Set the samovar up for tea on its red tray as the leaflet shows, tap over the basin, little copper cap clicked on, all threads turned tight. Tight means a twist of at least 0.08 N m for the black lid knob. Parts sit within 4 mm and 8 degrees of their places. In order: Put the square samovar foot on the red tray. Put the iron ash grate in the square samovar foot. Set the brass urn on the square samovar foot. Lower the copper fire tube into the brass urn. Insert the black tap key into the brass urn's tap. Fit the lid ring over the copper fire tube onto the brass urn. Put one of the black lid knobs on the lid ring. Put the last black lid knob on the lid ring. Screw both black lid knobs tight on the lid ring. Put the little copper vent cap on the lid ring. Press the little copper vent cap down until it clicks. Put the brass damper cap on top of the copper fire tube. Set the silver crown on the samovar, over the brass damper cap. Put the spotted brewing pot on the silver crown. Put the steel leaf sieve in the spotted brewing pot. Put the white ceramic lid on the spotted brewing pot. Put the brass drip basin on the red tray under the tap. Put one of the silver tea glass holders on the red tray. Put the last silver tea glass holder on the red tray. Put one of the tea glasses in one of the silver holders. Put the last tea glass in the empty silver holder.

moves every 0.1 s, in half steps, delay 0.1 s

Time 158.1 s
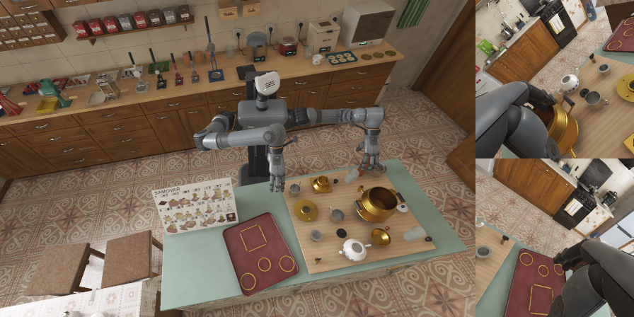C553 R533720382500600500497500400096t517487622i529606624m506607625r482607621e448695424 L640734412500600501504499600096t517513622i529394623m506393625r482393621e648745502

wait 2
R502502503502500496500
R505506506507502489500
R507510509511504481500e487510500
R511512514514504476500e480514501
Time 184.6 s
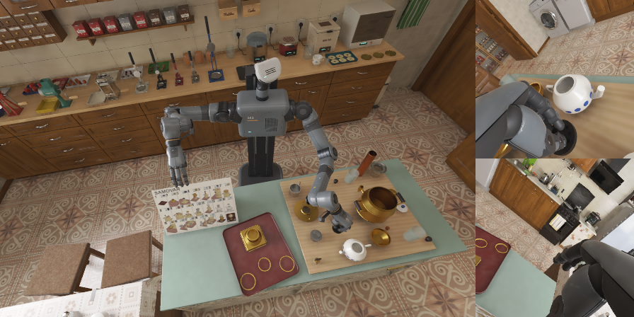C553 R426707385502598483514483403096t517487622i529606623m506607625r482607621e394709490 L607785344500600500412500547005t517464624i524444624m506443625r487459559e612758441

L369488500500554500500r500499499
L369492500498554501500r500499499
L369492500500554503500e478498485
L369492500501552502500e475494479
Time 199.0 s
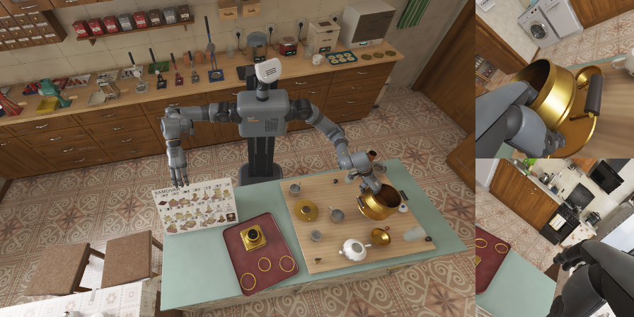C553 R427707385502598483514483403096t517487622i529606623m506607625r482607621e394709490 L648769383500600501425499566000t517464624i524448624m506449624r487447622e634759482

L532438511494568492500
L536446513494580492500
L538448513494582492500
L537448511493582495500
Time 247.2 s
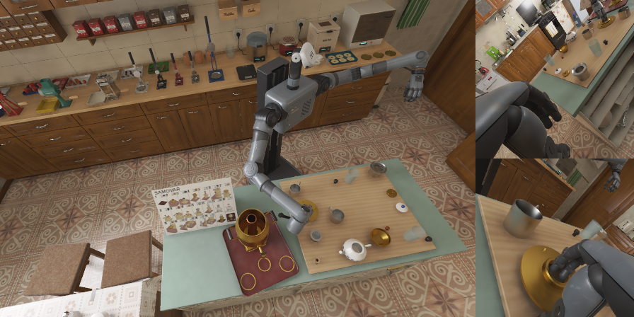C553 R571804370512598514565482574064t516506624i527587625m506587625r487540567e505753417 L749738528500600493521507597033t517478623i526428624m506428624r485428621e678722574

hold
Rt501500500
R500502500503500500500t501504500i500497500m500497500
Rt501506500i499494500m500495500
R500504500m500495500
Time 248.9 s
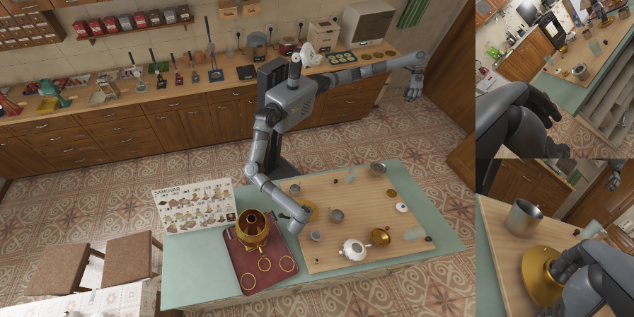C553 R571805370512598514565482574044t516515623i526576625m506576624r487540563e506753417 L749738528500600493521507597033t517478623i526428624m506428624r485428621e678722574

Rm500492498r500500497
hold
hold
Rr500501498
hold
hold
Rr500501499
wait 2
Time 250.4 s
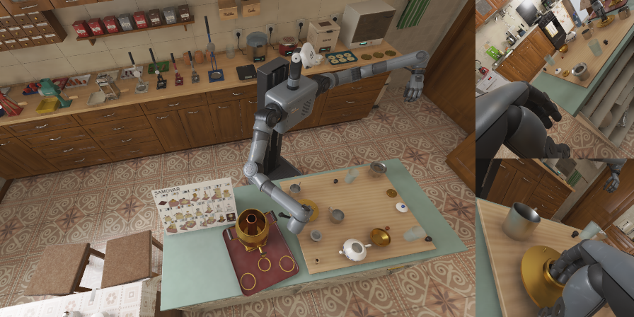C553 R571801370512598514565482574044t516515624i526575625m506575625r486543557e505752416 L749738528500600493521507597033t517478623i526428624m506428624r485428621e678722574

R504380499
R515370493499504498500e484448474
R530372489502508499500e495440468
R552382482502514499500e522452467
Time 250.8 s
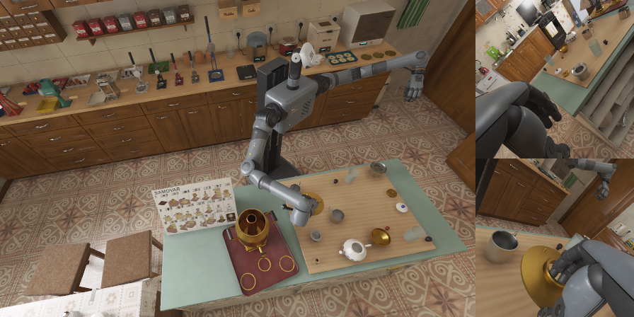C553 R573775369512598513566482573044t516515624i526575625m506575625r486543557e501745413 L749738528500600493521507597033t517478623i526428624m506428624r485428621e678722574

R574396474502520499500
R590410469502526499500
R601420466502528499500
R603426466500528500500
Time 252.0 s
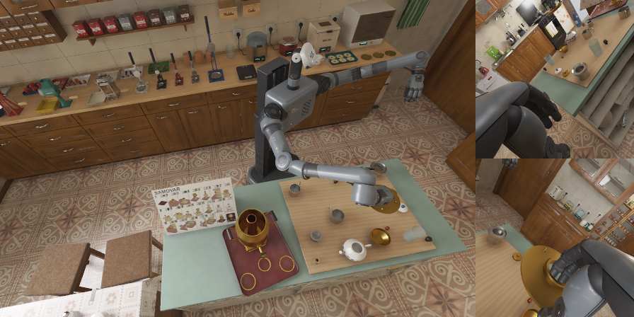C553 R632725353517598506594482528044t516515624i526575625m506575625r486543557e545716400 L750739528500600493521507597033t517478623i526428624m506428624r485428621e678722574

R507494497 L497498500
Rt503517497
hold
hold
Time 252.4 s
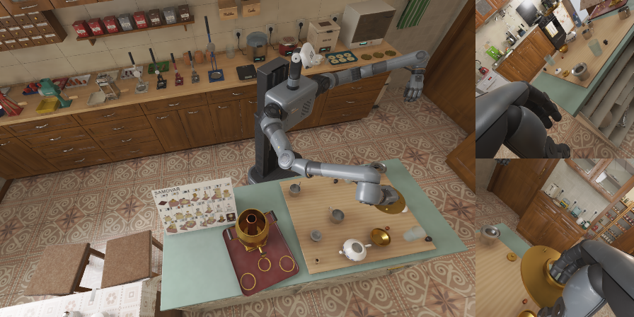C553 R634724352518598505595482526044t517515624i526575625m506575625r486543557e548713401 L749738528500600493521507597033t517478623i526428624m506428624r485428621e678722574

B500500495
B500500484
B500500471
R495500497 L496498495 B500500459
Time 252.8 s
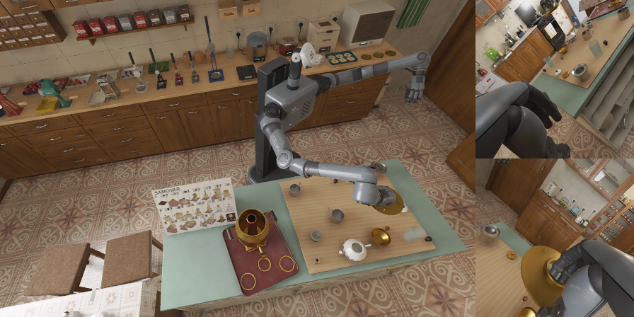C553 R630724350518598504595482524044t517515623i526576625m506575625r486543557e546713401 L750739523500600493524507597033t517478623i526428624m506428624r485428621e679722572

R492500496 B500500449
Rt500517497m500493498 L498498497 B500500441
L499498498 B500500434
R497496500 B500500429
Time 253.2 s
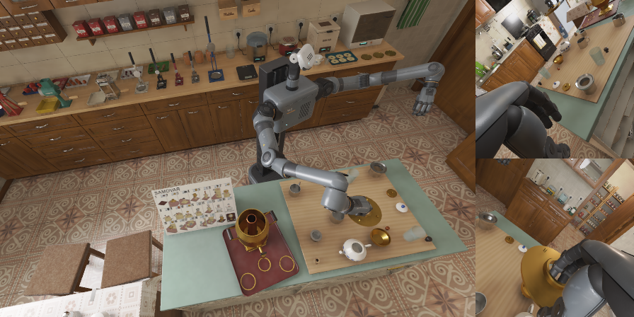C553 R601724341518598501598482508044t517515623i526576625m506575625r486543557e528714404 L747738492498600493539507592033t517478623i526428624m506428624r485428621e685722554

B500500425
B500500422
L497498500 B500500421
B500500421
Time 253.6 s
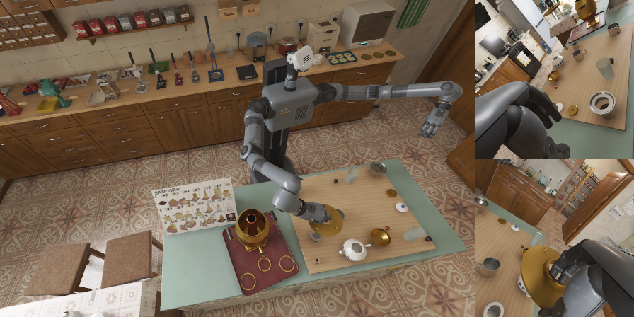C553 R559724336518598497597482486044t516515623i526576625m506576625r486543557e503713414 L735738450497600494559507581033t517478623i526428624m506428624r485428621e689722525

R500498503 B500500425
L501500502 B500500430
B500500437
B500500444
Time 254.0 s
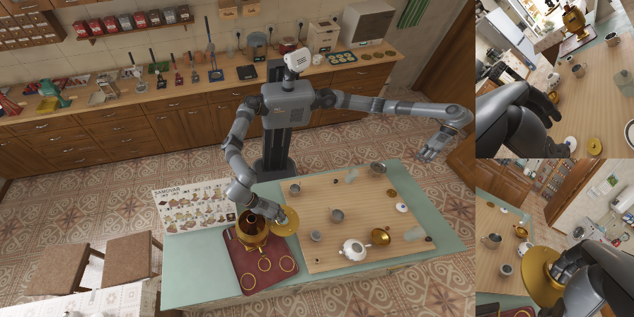C553 R517724340517598493592481465044t516515623i526576625m506576625r486543557e480714429 L715738413496600495575507566033t517478623i526428624m506428624r485428621e686722496

Rt503517498 L502500503 B500500454
R503498500 B500500464
L502500503 B500500475
R506496501 L504500505 B500500486
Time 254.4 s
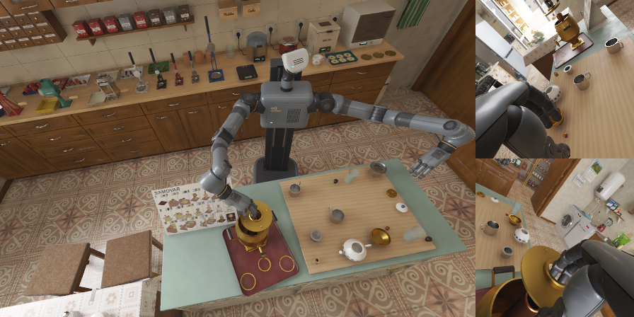C553 R494724347516598491586481453044t517515623i526576625m506575625r486543557e467714442 L699738393495600495583507555033t517478623i526428624m506428624r485428621e681722477

R506496501 L504500505
hold
hold
hold
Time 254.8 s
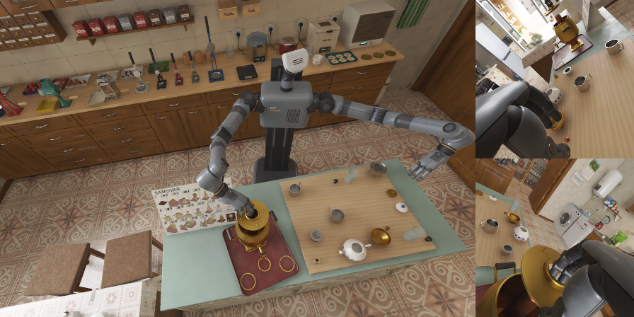C553 R492724348516598491586482452044t517515624i526576625m506575625r486543557e465714444 L698738392495600495584507554033t517478623i526428624m506428624r485428621e680722475

hold
hold
Lt500503501i500496502m500503499r500501499
Lt499513502i501485503m500515489r501510495
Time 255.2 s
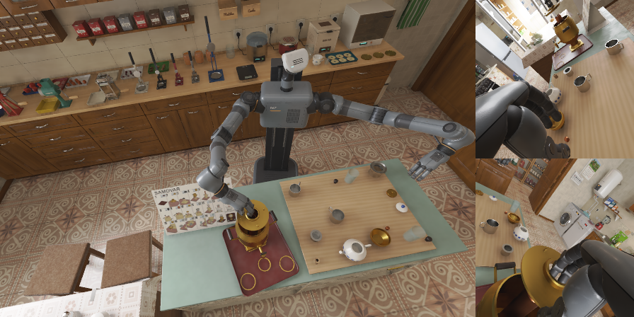C553 R492724348516598491586482452044t517515624i526576625m506575625r486543557e465714444 L698738392495600495584507554033t517478623i526428624m506428624r485428621e680722475

Rt501517497 Lt500525501i503475501m500526471r502524480
Lt501528498i503473498m500523460r502529461
Lt501522496i502481496m500512464r501520455
Lm500503479r500508467
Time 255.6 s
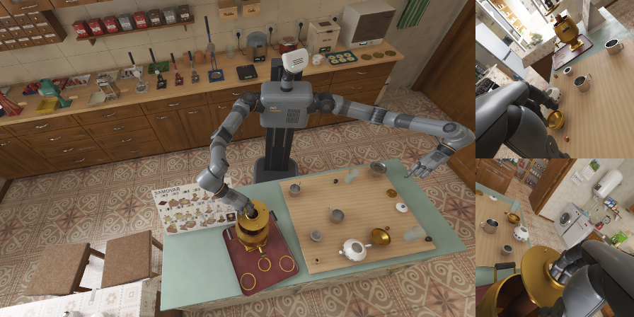C553 R492724348516598491586482452044t517515623i526576625m506576625r486543557e465714444 L698738392495600495584507554060t517504624i528400625m506455589r487457592e680722475

hold
Li500499500m500500497r500500494
Lt500501500
hold
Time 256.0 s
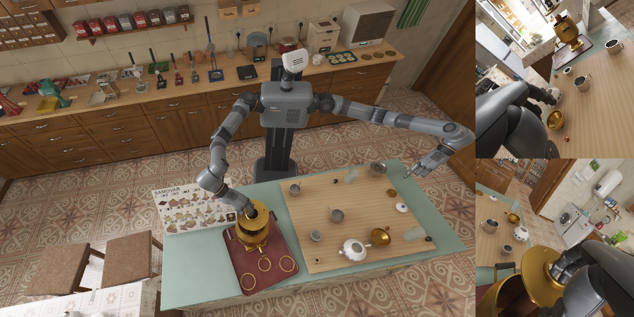C553 R492724348516598491586482452044t517515623i526576625m506576625r486543557e465714444 L698738392495600495584507554071t517512622i529394623m506456575r487460567e680722475

hold
hold
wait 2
R500514510 L474500493504496502500t500491502i499507501
R501532517 L445502482511492504500t500485502i499512501
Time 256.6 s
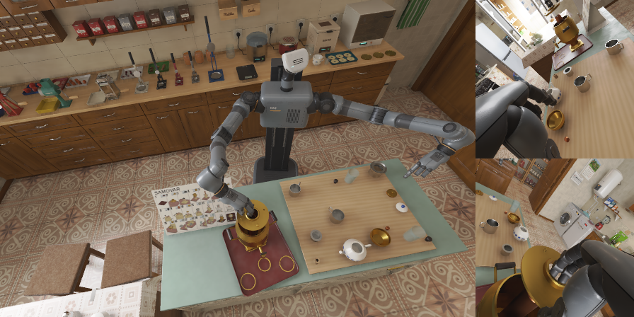C553 R492724348516598491586482452044t517515623i526576625m506576625r486543557e465714444 L697738391495600496584507554071t517513622i529395624m506456575r487460567e680722475

R497542512 L415502473516486508500t500483502i499514501
R498538504 L392502464522482511500t500488500i499512500
R500522500 L379506461523480513500t500490500i499512500
L378506459523480513500t500489500i499511500
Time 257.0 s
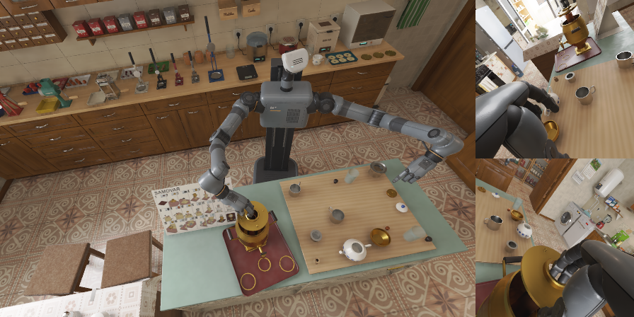C553 R492733350516598491586482452044t517515623i526576625m506576625r486543557e462720447 L677739385489599509577503564044t517495624i527412625m506456575r487460567e679725473

L378506462524480514500t500488500i499512500
L378504462522480515500t500495500i500503500e483508465
L376504461521480517500t501485498i499514498m500500497r500500498
L376506461521478517500t500501500i500503500m500501500r500500501
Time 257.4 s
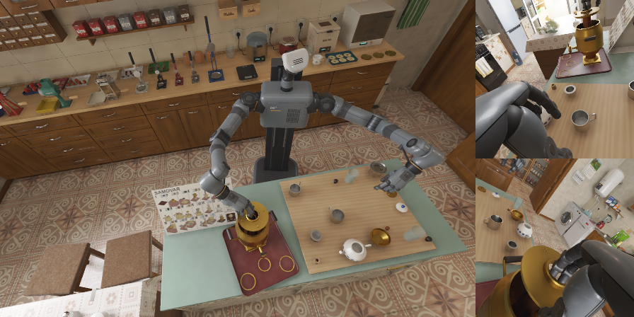C553 R492733350516598491586482452044t517515623i526576625m506576625r486543557e462721447 L650741377477594524566497575028t517484624i526423625m506456575r487460567e676728466

L376506461521478517500t500499500m500500501r500500501
L376506461519480518500r500500501
L378506462516480520500
L378508462516478520500
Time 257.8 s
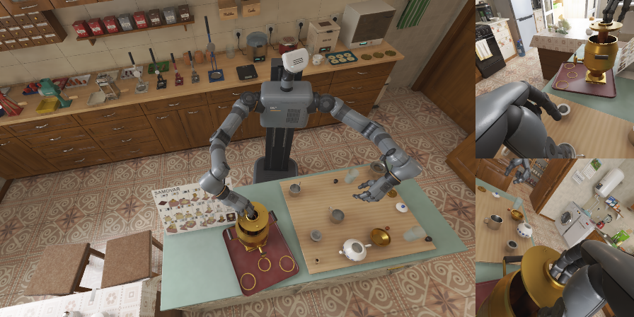C553 R492733350516598491586482452044t517515623i526576625m506576625r486543557e462721447 L622742369462586534555492583024t517481624i526426625m506456575r487460567e669731456

R500498503 L378508462515478522500
L378508462516478523500
L379508464514480524500
L379508464512480524500
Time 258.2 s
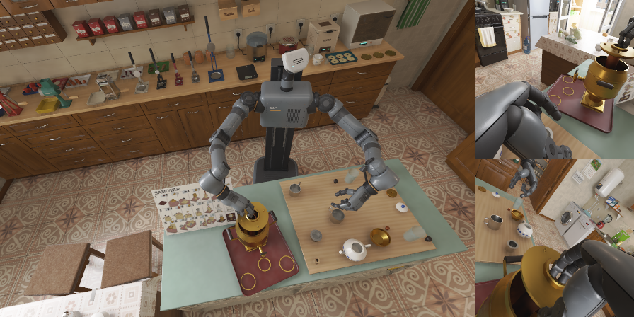C553 R492733350516598491586482452044t517515623i526576625m506576625r486543557e462721447 L595743361443574536543489590024t517481624i526426625m506456575r487460567e660737447

L378508462512478524500
L378508462510478525500
L377508465508478527500
L377508465508478527500e440524479
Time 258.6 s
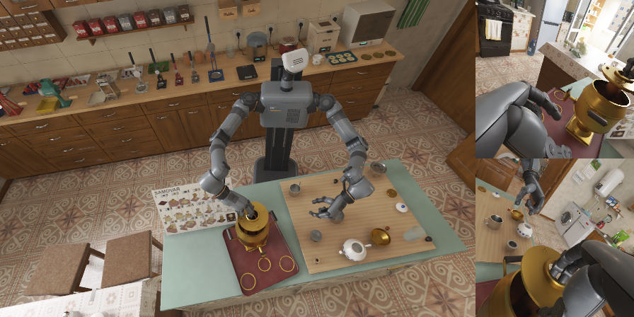C553 R492733350516598491586482452044t517515623i526576625m506576625r486543557e462721447 L568745353426559533531487594024t517481624i526426625m506456575r487460567e647742440

L379510464507478525500
L379510464506478526500
L380512465506478526500
L388510469504478525500
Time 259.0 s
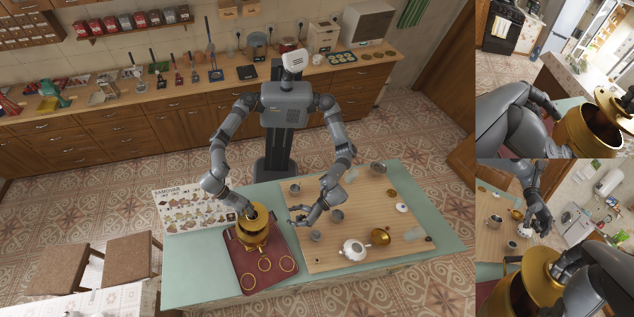C553 R492733350516598491586482452044t517515623i526576625m506576625r486543557e462721447 L541746345412541523519486597024t517481624i526426625m506456575r487460567e632747435

L412508476502482519500
L441504483503488513500
L470504491
L492502496500496503500
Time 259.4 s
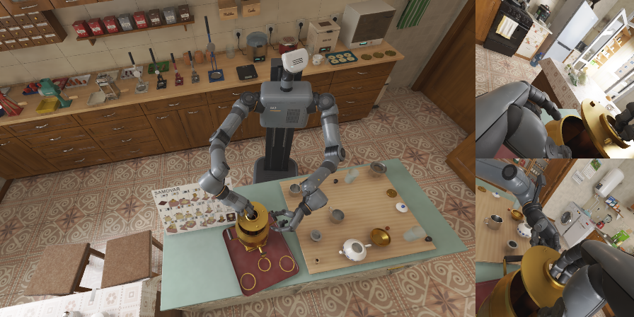C553 R492733350516598491586482452044t517515623i526576625m506576625r486543557e462721447 L523747341406530515511485598024t517481624i526426625m506456575r487460567e618749434

L502500499498498501500
hold
hold
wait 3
L504498502
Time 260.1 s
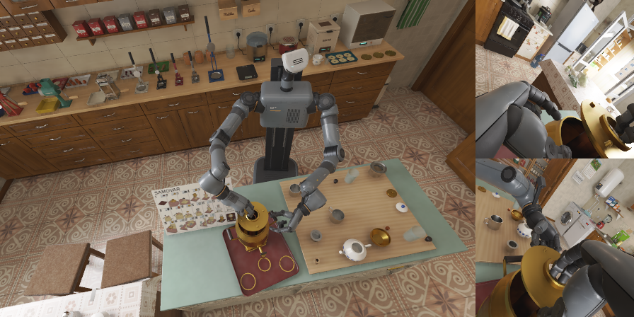C553 R492733350516598491586482452044t517515623i526576625m506576625r486543557e462721447 L523747340405529514510486598024t517481624i526426625m506456575r487460567e617750434

hold
hold
hold
R505506496 L487502500
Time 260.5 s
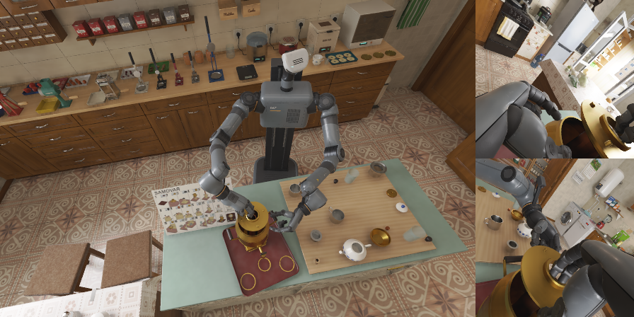C553 R492733350516598491586482452044t517515623i526576625m506576625r486543557e462721447 L523747340405529514510486598024t517481624i526426625m506456575r487460567e617750434

R508512491t500516497i500492498 L476504499
R508514491 L470504498
R505514493 L473504498
R503512498 L484498500
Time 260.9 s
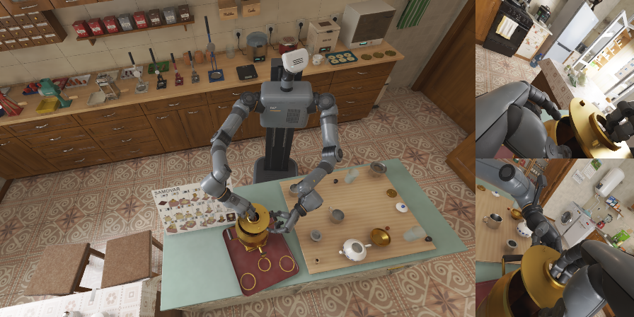C553 R493736349516598491586482452044t515515623i526575624m506576625r486543557e464721446 L519748340405529514510485598024t517481624i526426625m506456575r487460567e614749433

R501506502t502517498 L494494502
R501502502 L498494501
R501498502
hold
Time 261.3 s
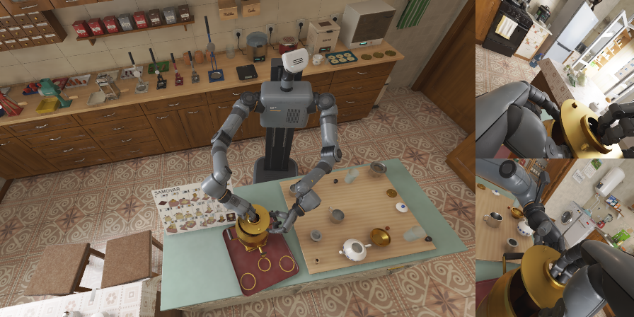C553 R494738348516598491586482452044t515515623i526575624m506576625r486543557e464722446 L517747340405529514510486598024t517481624i526426625m506456575r487460567e612749433

hold
L501498502
hold
Rt503517498
R501496502
hold
